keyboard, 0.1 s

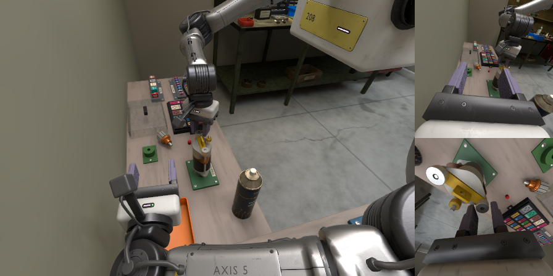R -11 421 486, 0 100 0, -92 0 39, 28. L -98 322 240, -15 0 99, 99 0 15, 62. Base. Camera 591, 2 69 73, 100 -3 0

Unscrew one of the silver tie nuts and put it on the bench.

R> d1 s1 e7 x28
